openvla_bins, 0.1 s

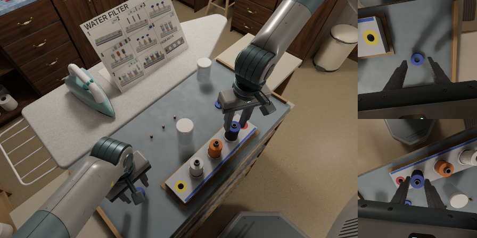R 179 20 714, 4 55 84, -97 23 -11, 41. L -131 220 677, 3 55 84, -71 60 -37, 58. Base. Camera 738, -3 -55 -83

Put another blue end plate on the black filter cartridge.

128 128 128 128 128 128 106 128 128 128 128 128 128 116 128 128 128
